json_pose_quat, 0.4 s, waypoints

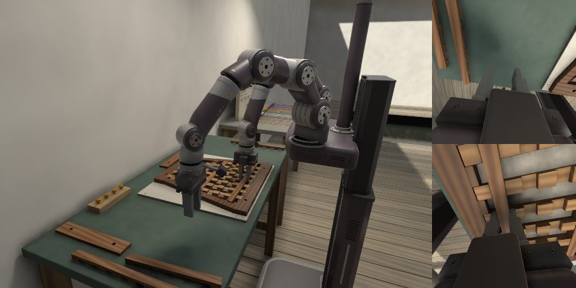R 305 128 44, 0 0 -100, 100 0 0, 21. L 340 556 130, 0 0 -100, 0 -100 0, 34. Base. Camera 21 1148 566, 36 -87 -33, -92 -39 1
{"right": {"position": [0.305, 0.128, 0.044], "rotation": [0.001, 0.708, 0.706, 0.002], "gripper": 0.021}, "left": {"position": [0.340, 0.556, 0.130], "rotation": [0.001, 1.000, -0.002, -0.001], "gripper": 0.034}, "base": [0.000, 0.000, 0.000]}

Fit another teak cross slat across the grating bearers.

{"right": {"rotation": [0.001, 0.708, 0.706, 0.001], "gripper": 0.036}, "left": {"position": [0.339, 0.556, 0.130]}}
